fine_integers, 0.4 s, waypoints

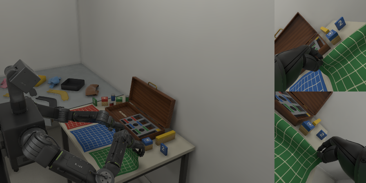R 608 -162 84, 10 0 -99, 99 0 10, 0, tips 14 43 100, 19 50 106, 2 46 105, -10 42 102, -23 44 92. L 609 46 85, 10 0 -99, -99 0 -10, 0, tips 13 -44 99, 20 -50 105, 3 -45 104, -10 -42 102, -23 -43 92. Base. Camera -66 -1170 1048, 50 76 -42, 84 -54 2
60774,-16208,8389,21649,21728,1081,0,1375,4328,10012,1875,5025,10586,161,4615,10479,-1030,4164,10247,-2335,4368,9195,60935,4589,8470,-21708,21692,-1132,0,1318,-4448,9949,2015,-5026,10536,277,-4496,10374,-1026,-4227,10239,-2320,-4313,9201,0,0,0

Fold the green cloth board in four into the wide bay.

57326,-16190,10389,21305,21352,1792,0,1895,7033,7983,1619,2436,9275,416,3514,9898,-1029,4140,10245,-2331,4318,9195,57329,4566,10451,-21347,21317,-1838,0,1817,-7006,8028,1623,-2657,9386,410,-3488,9862,-1027,-4221,10240,-2313,-4309,9201,3,2,1
